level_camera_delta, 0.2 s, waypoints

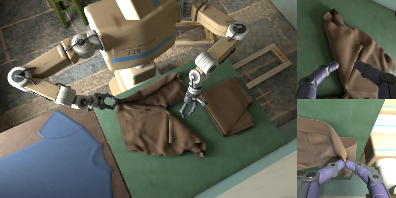R -176 1063 357, 58 77 28, -44 -1 90, 0, tips 0 -12 145, 0 4 146. L 212 1009 266, -10 83 -55, -80 -40 -45, 30, tips 0 23 146, 0 -23 147. Base. Camera 1159, 1 94 33, 100 -1 0

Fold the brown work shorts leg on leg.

R500500500t500524487i500467477 L488515485496512491500t500500500i500500500 B500500500
